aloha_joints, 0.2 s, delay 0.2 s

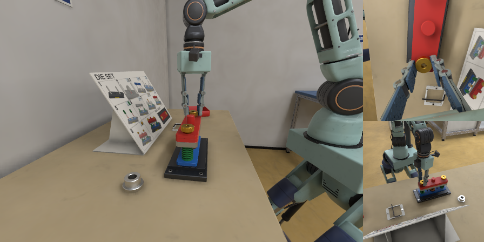R joints 27 16 22 98 -6 67 -101, 488 -70 141, 0 0 -100, 99 13 0, 33. Torso joints 253. Base. Camera 565 467 272, -7 -95 -30, -100 7 -1
[0.466, 0.280, 0.380, 1.710, -0.112, 1.170, -1.760, 0.24, 0.253, 0.000, 0.000, 0.000]

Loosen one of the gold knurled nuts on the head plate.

[0.601, 0.296, 0.547, 1.713, -0.165, 1.173, -2.562, 0.00, 0.253, 0.000, 0.000, 0.000]
